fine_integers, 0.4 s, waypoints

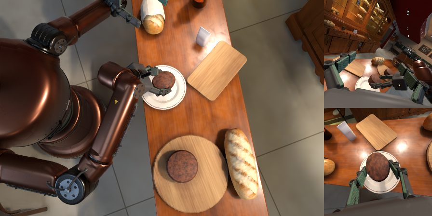R 593 288 108, 38 43 -82, 76 -65 1, 76. L 502 426 305, 97 -24 -7, -21 -93 31, 138. Camera 729 3 999, -10 21 -97, 91 42 0
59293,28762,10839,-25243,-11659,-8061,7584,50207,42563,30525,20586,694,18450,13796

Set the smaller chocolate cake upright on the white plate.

58674,29236,6284,-25046,-11800,-7982,7478,50170,42530,30552,20579,685,18460,13800
